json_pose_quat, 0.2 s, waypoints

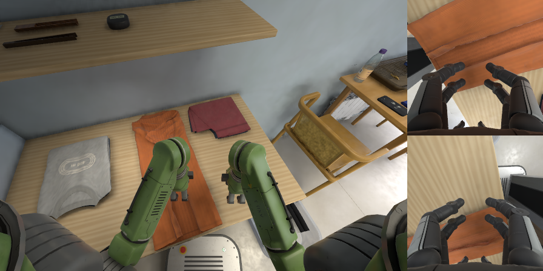R 307 -109 121, 0 0 -100, -100 1 0, 38, tips 18 -27 147, 18 27 146, -18 27 147, -18 -27 146. L 315 82 120, -1 0 -100, 100 0 -1, 38, tips 18 27 146, 18 -27 147, -18 -27 147, -18 27 147. Base. Head 0 54. Camera 104 1 750, 58 0 -81, 0 -100 0
{"right": {"position": [0.307, -0.109, 0.121], "rotation": [0.000, 0.704, -0.711, 0.002], "gripper": 0.038, "thumb": [0.018, -0.027, 0.147], "index": [0.018, 0.027, 0.146], "middle": [-0.018, 0.027, 0.147], "ring": [-0.018, -0.027, 0.146]}, "left": {"position": [0.315, 0.082, 0.120], "rotation": [0.003, -0.708, -0.706, 0.001], "gripper": 0.038, "thumb": [0.018, 0.027, 0.146], "index": [0.018, -0.027, 0.147], "middle": [-0.018, -0.027, 0.147], "ring": [-0.018, 0.027, 0.147]}, "base": [0.000, 0.000, 0.000], "head": [-0.001, 0.950]}

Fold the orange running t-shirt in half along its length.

{"right": {"position": [0.306, -0.110, 0.121], "middle": [-0.018, 0.026, 0.147]}, "left": {"position": [0.314, 0.081, 0.120]}, "base": [-0.005, -0.006, 0.099]}
